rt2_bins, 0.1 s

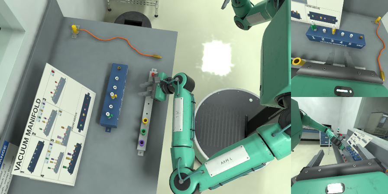R 370 -246 334, 28 96 -7, 91 -24 33, 110. L 595 90 95, 80 1 -61, 1 -100 0, 30. Base. Camera 505 548 1217, 6 -36 -93, -99 -16 0

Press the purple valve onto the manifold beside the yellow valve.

0 128 128 128 128 128 128 0 121 124 124 128 128 128 185 128 128 128
